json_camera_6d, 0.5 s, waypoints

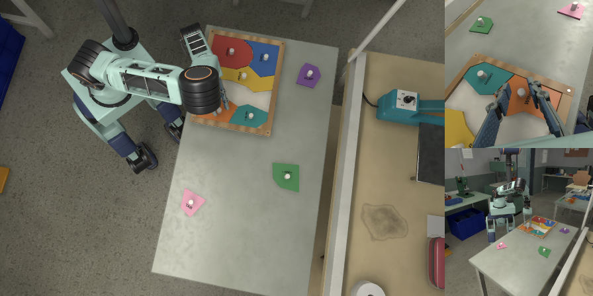R -11 -154 1161, 30 73 61, -89 45 -11, 39. Camera 1164, 1 -20 -98
{"arm": {"position": [-0.011, -0.154, 1.161], "rotation": [0.356, 0.508, -0.784, -0.886, 0.450, -0.110], "gripper": 0.039}}

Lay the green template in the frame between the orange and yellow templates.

{"arm": {"position": [0.089, -0.055, 1.121], "rotation": [0.541, 0.356, -0.762, -0.690, 0.706, -0.160], "gripper": 0.039}}
